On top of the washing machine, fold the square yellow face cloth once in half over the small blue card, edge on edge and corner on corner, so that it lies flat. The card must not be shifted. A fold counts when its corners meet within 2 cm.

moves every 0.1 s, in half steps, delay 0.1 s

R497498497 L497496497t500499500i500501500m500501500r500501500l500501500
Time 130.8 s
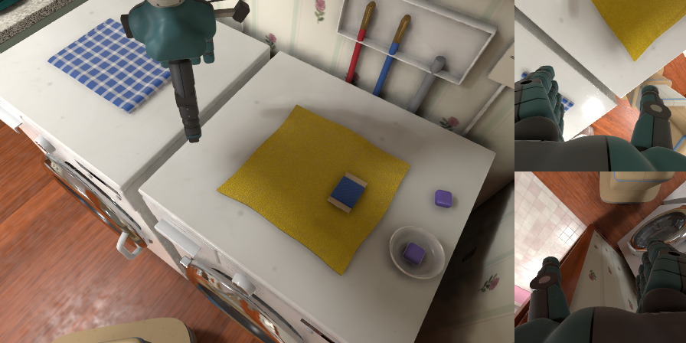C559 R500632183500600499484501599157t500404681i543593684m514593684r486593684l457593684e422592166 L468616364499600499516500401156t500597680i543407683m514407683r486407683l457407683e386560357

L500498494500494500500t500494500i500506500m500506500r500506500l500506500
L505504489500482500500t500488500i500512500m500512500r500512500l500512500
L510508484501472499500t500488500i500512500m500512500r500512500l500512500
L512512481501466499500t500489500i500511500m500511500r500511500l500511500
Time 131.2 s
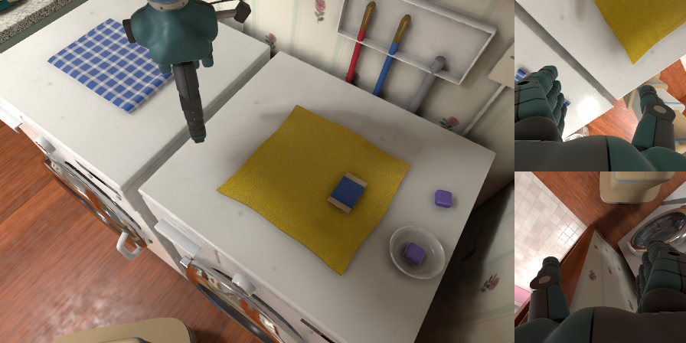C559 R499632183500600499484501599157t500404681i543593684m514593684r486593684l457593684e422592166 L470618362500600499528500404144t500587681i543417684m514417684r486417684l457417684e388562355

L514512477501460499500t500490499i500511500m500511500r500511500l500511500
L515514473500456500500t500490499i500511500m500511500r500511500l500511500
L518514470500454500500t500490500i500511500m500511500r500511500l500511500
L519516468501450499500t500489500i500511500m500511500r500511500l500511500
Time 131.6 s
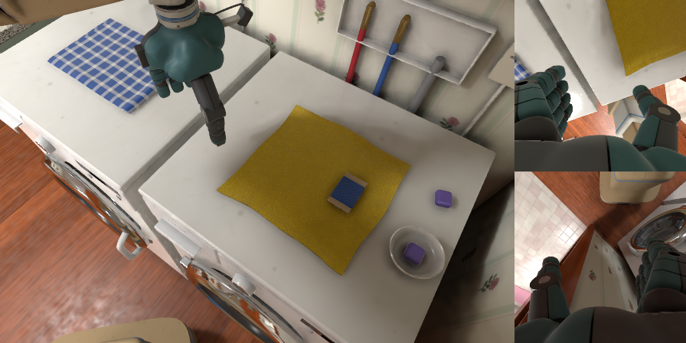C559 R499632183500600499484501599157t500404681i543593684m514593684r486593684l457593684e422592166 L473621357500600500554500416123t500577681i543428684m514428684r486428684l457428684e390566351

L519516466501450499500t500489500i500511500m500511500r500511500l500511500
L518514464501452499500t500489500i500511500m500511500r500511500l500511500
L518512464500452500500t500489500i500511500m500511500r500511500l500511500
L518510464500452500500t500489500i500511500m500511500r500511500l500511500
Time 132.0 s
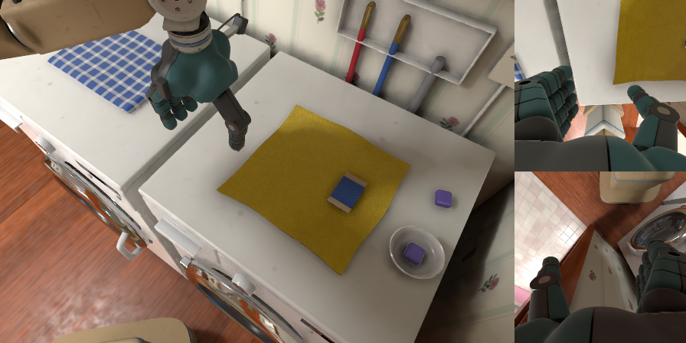C559 R499632183500600499484501599157t500404681i543593684m514593684r486593684l457593684e422592166 L478625349500600500584500446097t500565681i543442684m514442684r486442684l457442684e396574342

L516510466500456500500t500489500i500511500m500511500r500511500l500511500
L515508467500462500500t500489500i500512500m500512500r500512500l500512500
L512506470500466500500t500489500i500512500m500512500r500512500l500512500
L511504474501472499500t500489500i500512500m500512500r500512500l500512500
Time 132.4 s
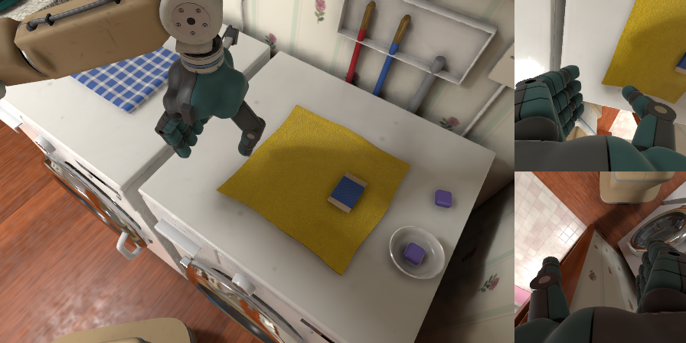C559 R499632183500600499484501599157t500404681i543593684m514593684r486593684l457593684e422592166 L482628343499600500596501471076t500556681i543454684m514454684r486454684l457454684e400577337

L505500483501482499500t500489500i500513500m500513500r500513500l500513500
Lt500488500i500506500m500506500r500506500l500506500
Lt500488500i500506500m500506500r500506500l500506500
L499498499500500500500t500488500i500504500m500504500r500504500l500504500
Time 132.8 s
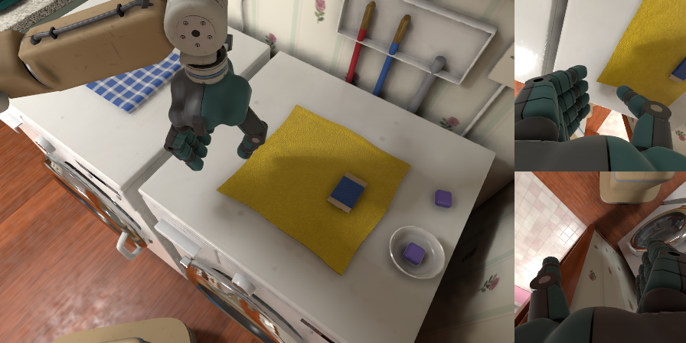C559 R499632183500600499484501599157t500404681i543593684m514593684r486593684l457593684e422592166 L483628341500600500598500482052t500544681i543466684m514466684r486466684l457466684e401579333

Lt500497499i500504499m500504499r500504499l500504499
Lt500491498i500506499m500506499r500506499l500506499
Lt500496500i500501500m500501500r500501500l500501500
L497494497t500493499i500502500m500502500r500502500l500502500
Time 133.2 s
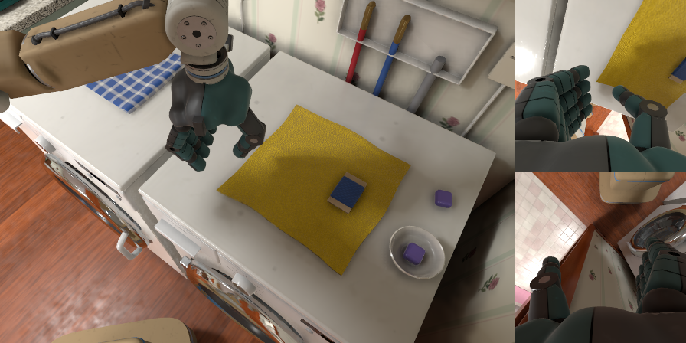C559 R499632183500600499484501599157t500404681i543593684m514593684r486593684l457593684e422592166 L483629341500600500598500483039t500536680i543471683m514471683r486471683l457471683e402579333

L496492496t500498500i500498500m500498500r500498500l500498500
L496492496
hold
hold
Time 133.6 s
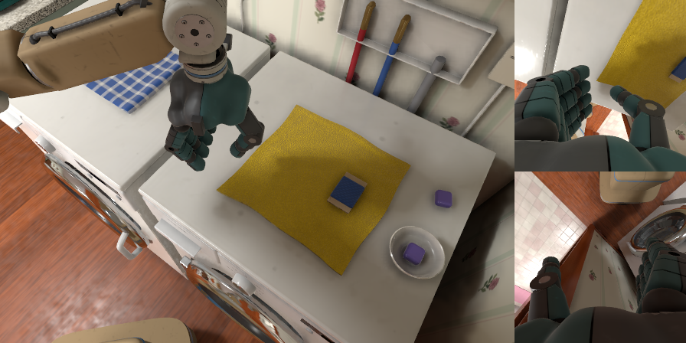C559 R499632183500600499484501599157t500404681i543593684m514593684r486593684l457593684e422592166 L483628340500600500598500483037t500533680i543470683m514470683r486470683l457470683e401579333

hold
R499504499e508504500 L497502497e507506498
R499518499e508520500 L497518497e507520498
R499534499e506534500 L497534497e507536498
R499544499e506540500 L499544499e507542496
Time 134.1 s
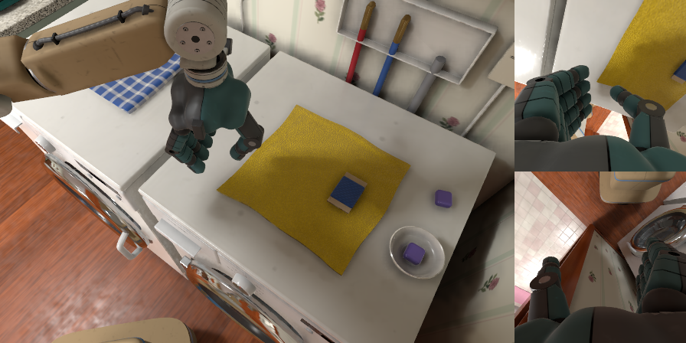C559 R500636183500600499484501599157t500404681i543593684m514593684r486593684l457593684e422596166 L482633340500600500598500482037t500533680i543470683m514470683r486470683l457470683e401583333

R497548497e503540500 L500546497e507542496
R497542497e504538498 L500540497e506540497
R497532497e508538500 L497530497e507538501
R499516499e511530500 L497516497e507528504
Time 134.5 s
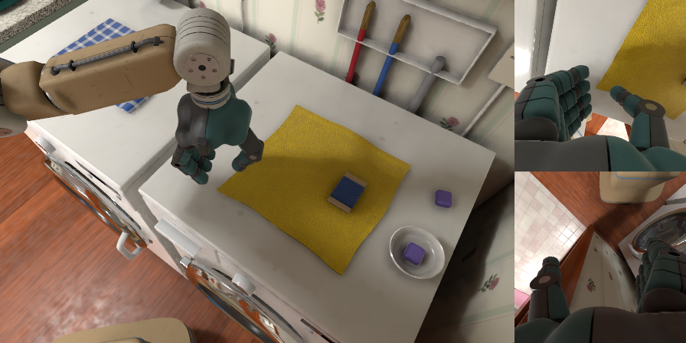C559 R499646183500600499484501599157t500404681i543593684m514593684r486593684l457593684e422605167 L483642340500600500598500482037t500533680i543470683m514470683r486470683l457470683e401592333

hold
R500498497
hold
hold
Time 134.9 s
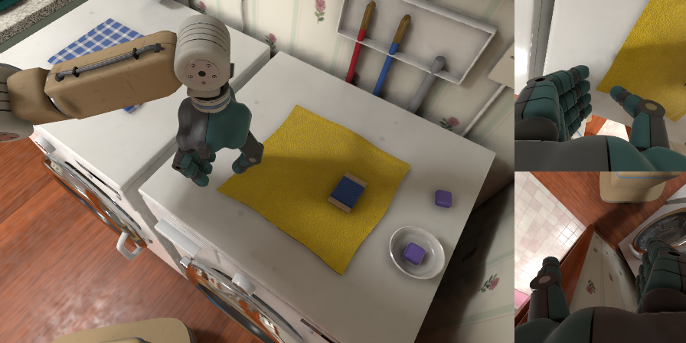C559 R500646183500600499484501599157t500404681i543593684m514593684r486593684l457593684e422607166 L483643340500600500598500483037t500533680i543470683m514470683r486470683l457470683e401594333

L500500497
L504514490
L510530481499500499500
L509534479
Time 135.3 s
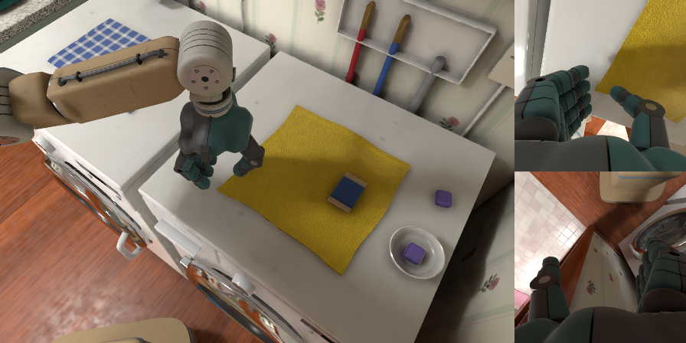C559 R500647183500600499484501599157t500404681i543593684m514593684r486593684l457593684e422606166 L484647338500600500598500482037t500533680i543470683m514470683r486470683l457470683e402595330

L507528481
L504524487
L498524496
L497520500
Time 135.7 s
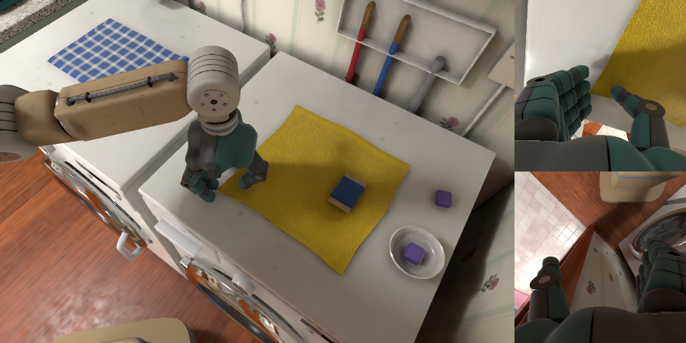C559 R500647183500600499484501599157t500404681i543593684m514593684r486593684l457593684e422606166 L485654336500600499598500482037t500533680i543470683m514470683r486470683l457470683e403597326

L497514500
L499506499
Lt500501501
Lt500502501
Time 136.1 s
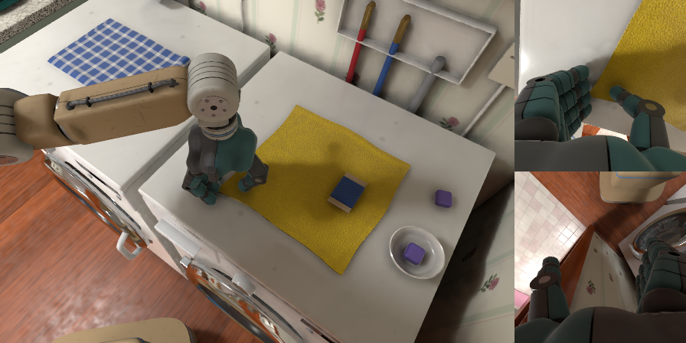C559 R499647183500600499484501599157t500404681i543593684m514593684r486593684l457593684e422606167 L485655336501600499598499482036t500532679i543470683m514470683r486470683l457470683e403597326

L496506499
L497504500
L506504497t500503501
L514502497t500500501i500502500m500502500r500502500l500502500
L518502495t500498500i500501500m500501500r500501500l500501500
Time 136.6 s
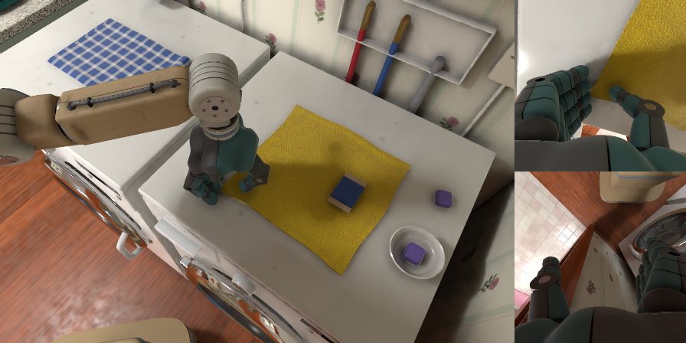C559 R500647183500600499484501599157t500404681i543593684m514593684r486593684l457593684e423606166 L487655336501600499598499482035t500531679i543470683m514470683r486470683l457470683e404597325

L517502494t500491498i500504499m500504499r500504499l500504499
L511502494t500484495i500507498m500507498r500507498l500507498
L507500496t500484495i500509498m500509498r500509498l500509498
L504500496t500486496i500508499m500508499r500508499l500508499
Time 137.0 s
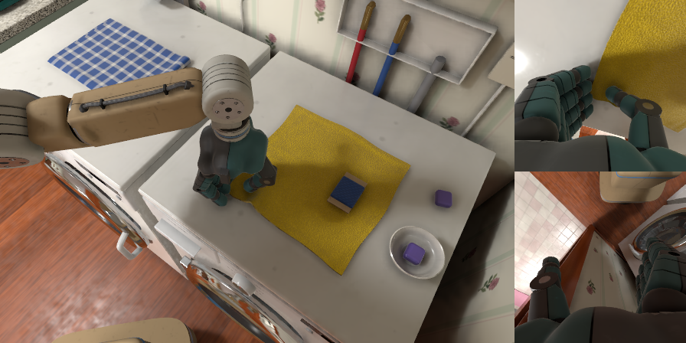C559 R500647183500600499484501599157t500404681i543593684m514593684r486593684l457593684e423606166 L490655335501600499598499482021t500521677i543475682m514475682r486475682l457475682e407597325

L507498496t500490497i500506499m500506499r500506499l500506499
L508496497t500493498i500505499m500505499r500505499l500505499
L510496496t500494498i500505499m500505499r500505499l500505499
L510496496t500495499i500505500m500505500r500505500l500505500
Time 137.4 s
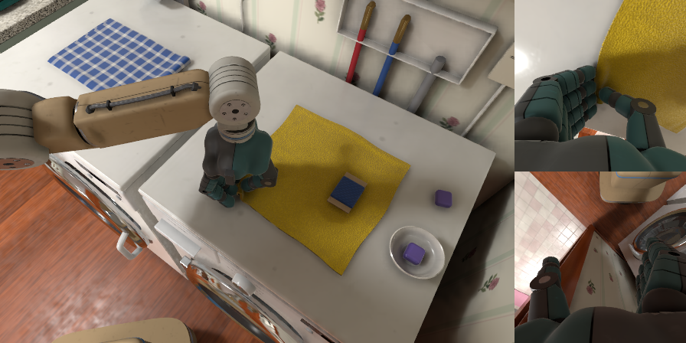C559 R500647183500600499484501599157t500404681i543593684m514593684r486593684l457593684e422607167 L492656335500600499598500482003t500511674i543482681m514482681r486482681l457482681e410596324

L508496497t500495499i500504500m500504500r500504500l500504500
L504496496i500504500m500504500r500504500l500504500
Lt500495499i500504499m500504499r500504499l500504499
Lt500494499i500504499m500504499r500504499l500504499
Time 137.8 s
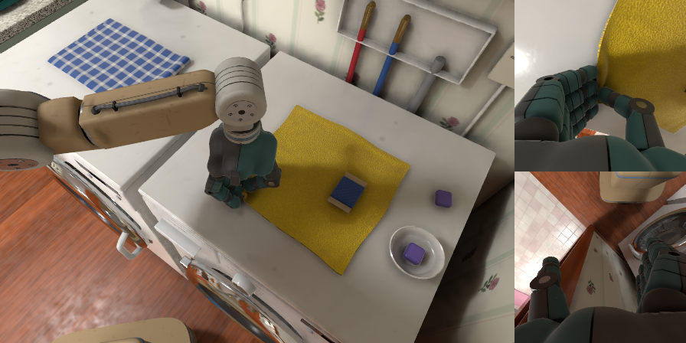C559 R500647183500600499484501599157t500404681i543593684m514593684r486593684l457593684e422607167 L494656335500600500598500482000t500509674i543485681m514485681r486485682l457485681e412596323

Li500504499m500504499r500505499l500504499
Li500505499m500505499l500505499
Lt500493498
Li500506498m500506498r500506498l500506498
L500494500t500492497
L507480498i500506498m500506498r500506498l500506498
L513464498500500497500
L511470500
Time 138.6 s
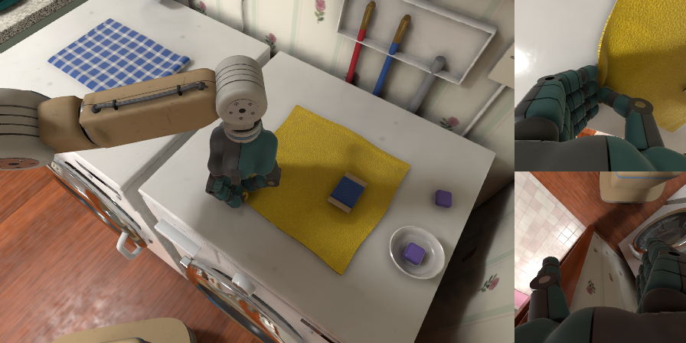C559 R500647183500600499484501599157t500404681i543593684m514593684r486593684l457593684e422607167 L495654335500600499598500482000t500509675i543486682m514486682r486486682l457486682e412596323

hold
Li500506498m500506498r500506498l500506498
hold
L500490497
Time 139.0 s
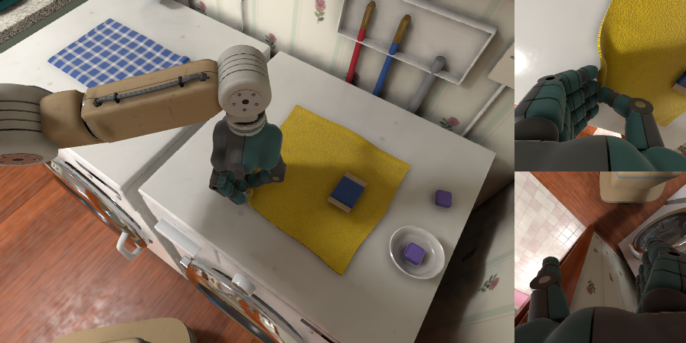C559 R500647183500600499484501599157t500404681i543593684m514593684r486593684l457593684e422607166 L496651335501600499598499482000t500509675i543486682m514486682r486486682l457486682e413595324

L517464494497504497500t500491497
L537436491497510494500
L555430489497514492500m500507498r500507498
L565440487494516492500i500507498l500507498
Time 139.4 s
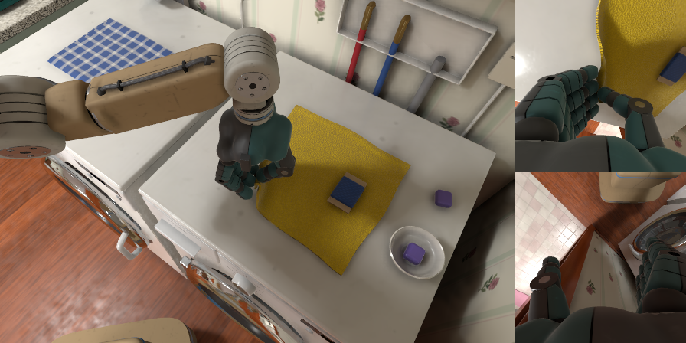C559 R500647183500600499484501599157t500404681i543593684m514593684r486593684l457593684e422607166 L504641334505600497597494476000t500508676i543486683m514486683r486486683l457486682e419591326

L572456486494520489500t500491496
L577472483494522486500
L582498481494522486500t500490496
L586518480495524485500i500507497m500507497r500507497l500507497
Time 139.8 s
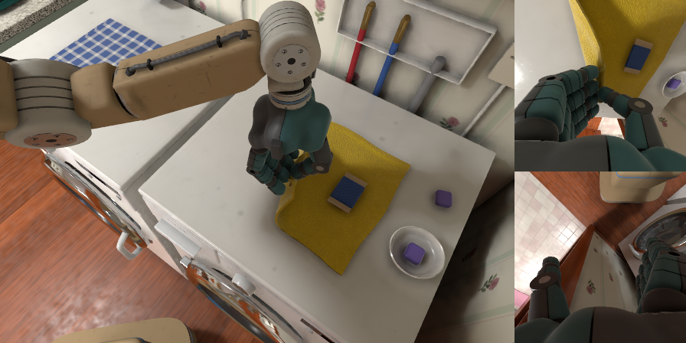C559 R500647183500600499484501599157t500404681i543593684m514593684r486593684l457593684e422607167 L519635331511599492592486463000t500509676i543486683m514486683r486486683l457486683e428586326

L584526476498526484500
L580522471500528483500
L575514456501530484500
L567508442503530486500
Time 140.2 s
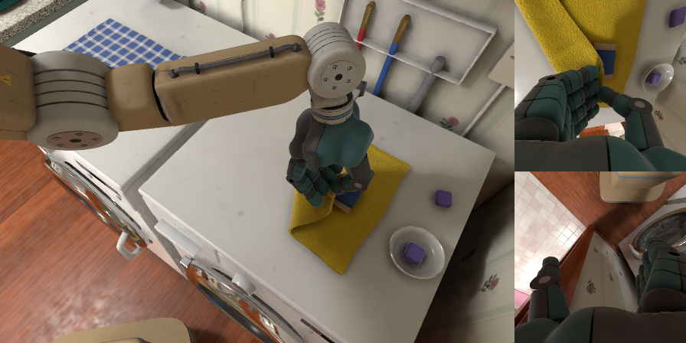C559 R500647183500600499484501599157t500404681i543593684m514593684r486593684l457593684e422607167 L540641324519597485579476443000t500509676i543486683m514486683r486486683l457486683e444577319

L552504431503530489500
L531506427501530493500
L504506432499530499500
L485508447497528503500
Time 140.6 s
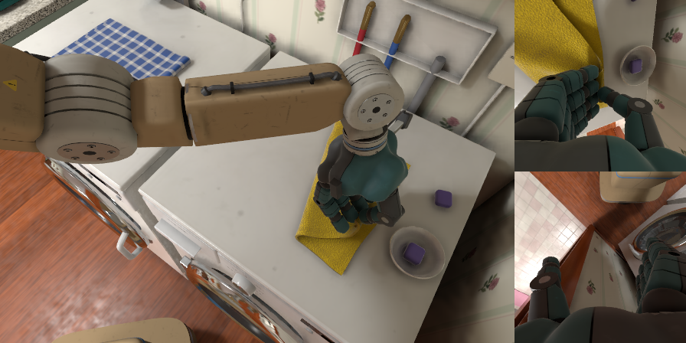C559 R500647183500600499484501599157t500404681i543593684m514593684r486593684l457593684e422607167 L548643309519596480562473427000t500508676i543486683m514486683r486486683l457487683e452573311

R497496500 L482504472497516503500
L490498490
hold
L496496499
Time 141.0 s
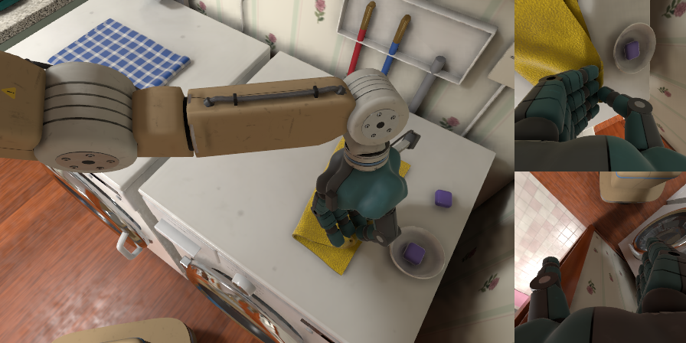C559 R500647183500600499484501599157t500404681i543593684m514593684r486593684l457593684e422607167 L546644306516596478558473423000t500508676i543486683m514486683r486486683l457487683e452573310

hold
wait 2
L493496499
L493496499500502500500
hold
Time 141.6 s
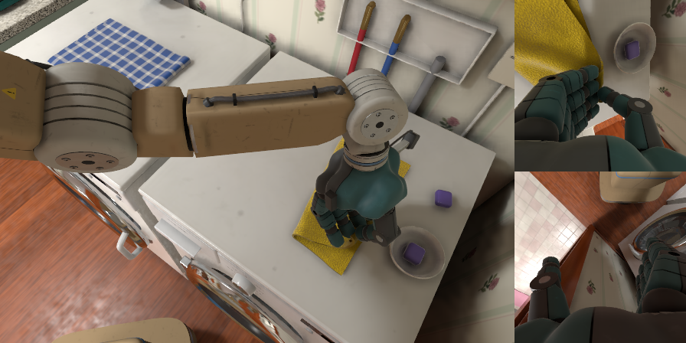C559 R500647183500600499484501599157t500404681i543593684m514593684r486593684l457593684e422607167 L545645306516596478557473423000t500508676i543486683m514486683r486486683l457487683e452573310

hold
hold
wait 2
L484498490500510500500
L470502482499520501500
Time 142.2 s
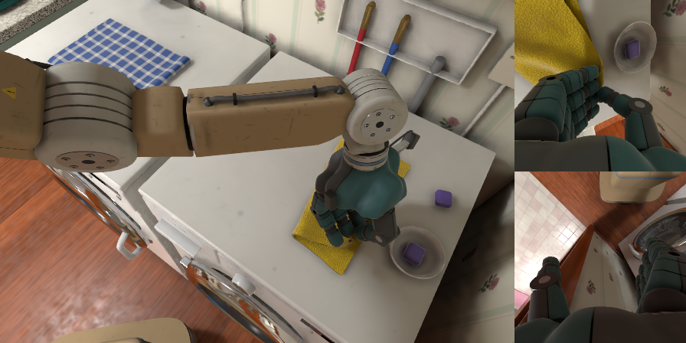C559 R500647183500600499484501599157t500404681i543593684m514593684r486593684l457593684e422607167 L545645305515596477555473421000t500508676i543486683m514486683r486486683l457487683e451574310

L464506485500520500500
L465504496501516499500
L459502514
L457500531
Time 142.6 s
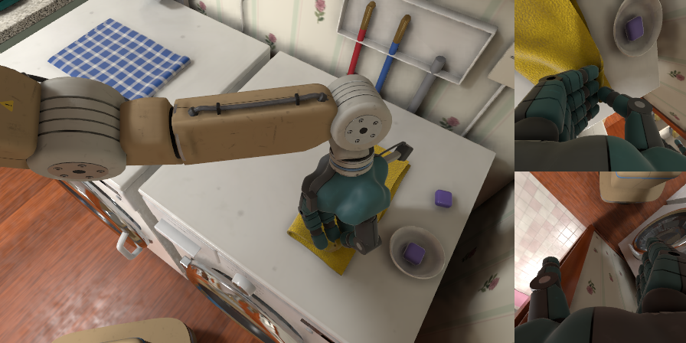C559 R500647183500600499484501599157t500404681i543593684m514593684r486593684l457593684e422607167 L537646305513596476545473415000t500508676i543486683m514486683r486486683l457487683e445580311

L453502538
L457504536
L474516519
L494524500
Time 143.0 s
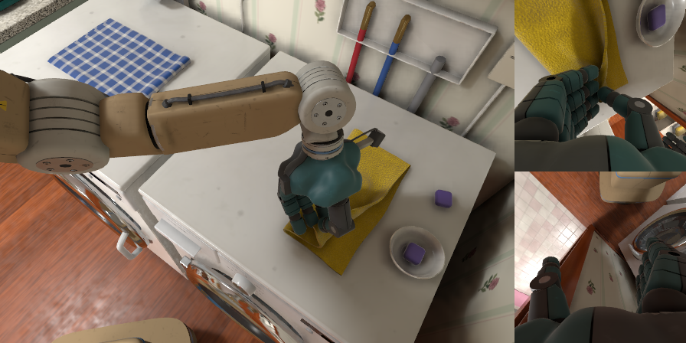C559 R499647183500600499484501599157t500404681i543593684m514593684r486593684l457593684e422607167 L530648312513596476546473415000t500508676i543486683m514486683r486486683l457487683e438584315

L501516493500502500500
hold
hold
hold
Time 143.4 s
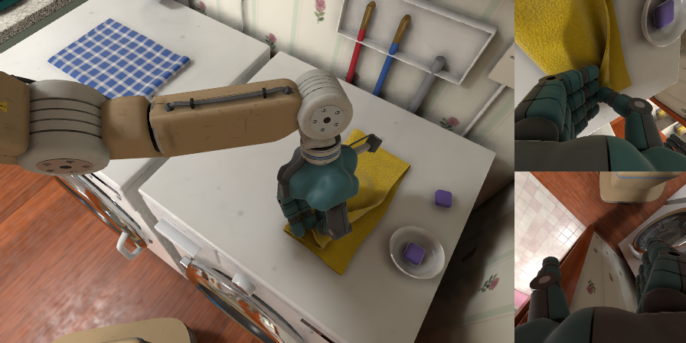C559 R500647183500600499484501599157t500404681i543593684m514593684r486593684l457593684e422607167 L530651311513596475545472415000t500508676i543486683m514486683r486486683l457487683e438584315

hold
hold
hold
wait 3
L499480501
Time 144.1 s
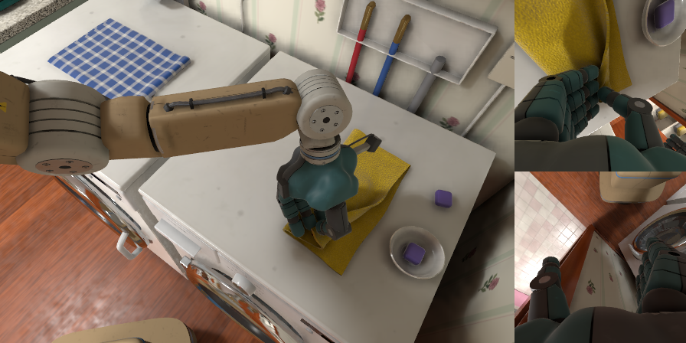C559 R500647183500600499484501599157t500404681i543593684m514593684r486593684l457593684e422607167 L530651311513596475545472415000t500508676i543486683m514486683r486486683l457487683e438584315

L497464506
L496458510
L489466512
L486482512
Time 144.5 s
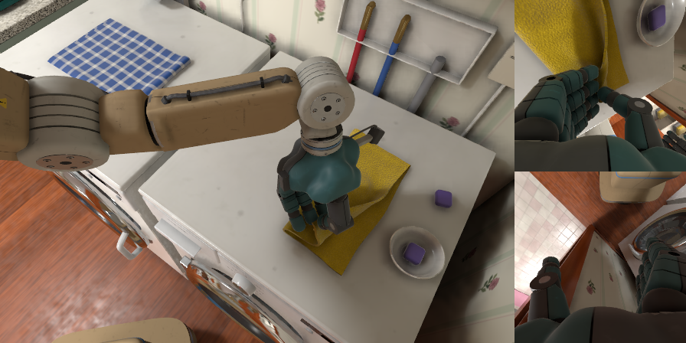C559 R500647183500600499484501599157t500404681i543593684m514593684r486593684l457593684e422607167 L530644313513596476545472415000t500508676i543486683m514486683r486486683l457487683e438584318

L485500507
L489518500
L496526496
L498526493
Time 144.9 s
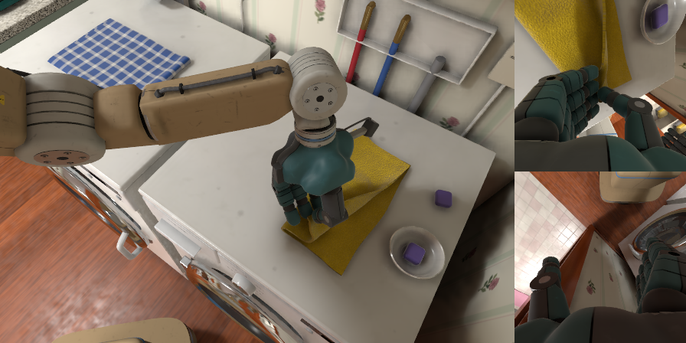C559 R500647183500600499484501599157t500404681i543593684m514593684r486593684l457593684e422607167 L527645314513596475545472415000t500508676i543486683m514486683r486486683l457487683e436585318

L498522493
L497512494
hold
hold
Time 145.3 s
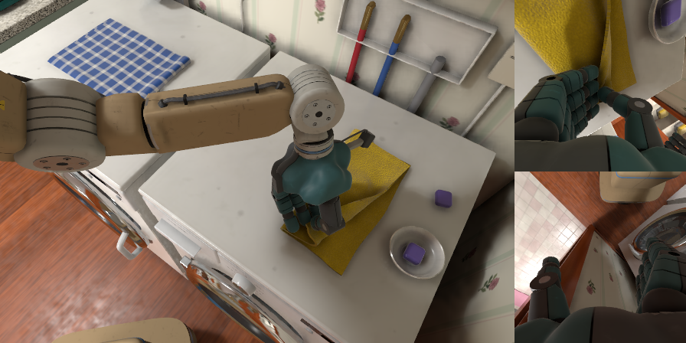C559 R500647183500600499484501599157t500404681i543593684m514593684r486593684l457593684e422607167 L528651313513596475545472415000t500508676i543486683m514486683r486486683l457487683e436585317

hold
L499496499
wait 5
L498498496
L501500493t500495498i500505498m500505498r500505498l500505498
L503498489t500506502i500498500m500498500r500498500l500498500
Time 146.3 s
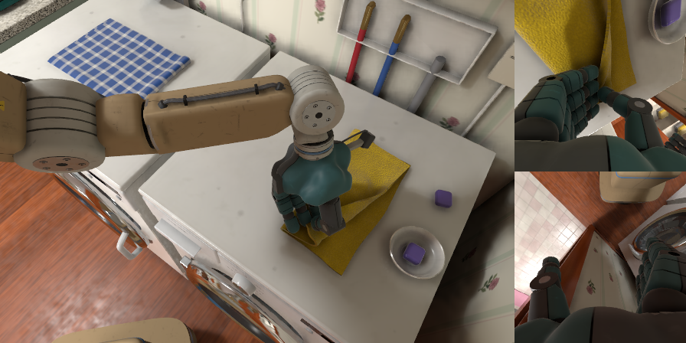C559 R500647183500600499484501599157t500404681i543593684m514593684r486593684l457593684e422607167 L528651313513596475545472415000t500508676i543486683m514486683r486486683l457487683e436585317

L504496484t500515504i500493501m500493501r500493501l500493501
L505494480t500516504i500493501m500492501r500492501l500493501
L509494476t500515504
L516496460t500508502m500497500r500497500
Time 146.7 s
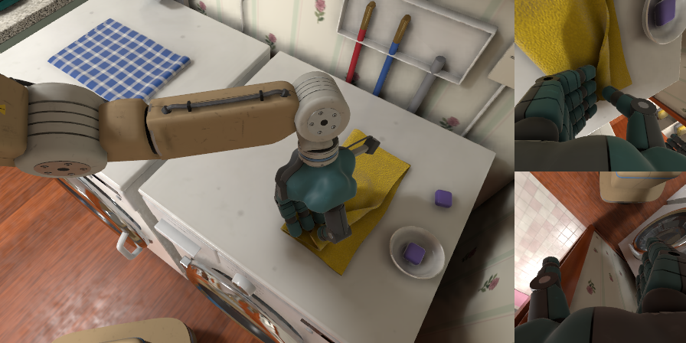C559 R500647183500600499484501599157t500404681i543593684m514593684r486593684l457593684e422607167 L530651310513596475545472415013t500519679i543480684m514480684r486480684l457480684e438585315

L523496447t500502501i500501500m500501500r500501500l500501500
L526496441t500499500i500501500m500501500r500501500l500501500
L526496441t500495498i500502499m500502499r500502499l500502499
L523494444t500489496i500505498m500505498r500505498l500505498
